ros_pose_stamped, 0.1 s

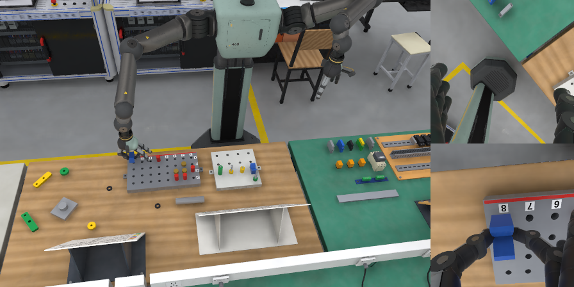R 507 -592 75, 0 1 -100, -1 100 1, 17, tips 0 -18 144, 23 88 141, 0 17 146, -23 78 145. L 405 327 355, 0 0 -100, 72 -69 0, 126, tips 0 76 145, 23 -74 147, 0 -74 147, -23 -74 147. Base. Camera 1535 -375 1379, -63 11 -77, 13 99 4
right_pose: {position: {x: 0.5073, y: -0.5918, z: 0.0752}, orientation: {x: 0.004, y: -1.000, z: -0.003, w: 0.000}}
right_gripper: {position: 0.0175}
right_thumb: {thumb_x: 0.0000, thumb_y: -0.0179, thumb_z: 0.1440}
right_index: {index_x: 0.0230, index_y: 0.0875, index_z: 0.1410}
right_middle: {middle_x: 0.0000, middle_y: 0.0172, middle_z: 0.1458}
right_ring: {ring_x: -0.0230, ring_y: 0.0779, ring_z: 0.1448}
left_pose: {position: {x: 0.4047, y: 0.3270, z: 0.3546}, orientation: {x: -0.919, y: -0.394, z: 0.000, w: 0.001}}
left_gripper: {position: 0.1261}
left_thumb: {thumb_x: 0.0000, thumb_y: 0.0757, thumb_z: 0.1449}
left_index: {index_x: 0.0230, index_y: -0.0741, index_z: 0.1465}
left_middle: {middle_x: 0.0000, middle_y: -0.0741, middle_z: 0.1465}
left_ring: {ring_x: -0.0230, ring_y: -0.0741, ring_z: 0.1465}
base: {forward: 0.0000, left: 0.0000, turn_left: 0.000}

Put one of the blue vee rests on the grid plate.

right_pose: {position: {x: 0.5079, y: -0.5906, z: 0.0717}, orientation: {x: 0.004, y: -1.000, z: -0.001, w: -0.001}}
right_gripper: {position: 0.0031}
right_thumb: {thumb_x: 0.0000, thumb_y: 0.0034, thumb_z: 0.1342}
right_index: {index_x: 0.0230, index_y: 0.0890, index_z: 0.1403}
right_middle: {middle_x: 0.0000, middle_y: -0.0148, middle_z: 0.1296}
right_ring: {ring_x: -0.0230, ring_y: 0.0777, ring_z: 0.1449}
left_pose: {position: {x: 0.4045, y: 0.3274, z: 0.3545}, orientation: {x: -0.919, y: -0.394, z: 0.000, w: 0.001}}
base: {forward: 0.0000, left: -0.0001, turn_left: 0.000}
